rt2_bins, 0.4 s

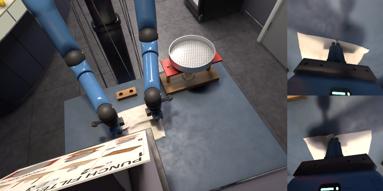R 486 -97 13, 0 0 -100, -100 -4 0, 2. L 478 113 13, 0 0 -100, 100 4 0, 2. Base. Camera 872 53 886, -54 3 -84, 27 95 -13

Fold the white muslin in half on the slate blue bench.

0 128 127 141 127 128 126 255 128 130 143 127 129 126 240 128 128 128
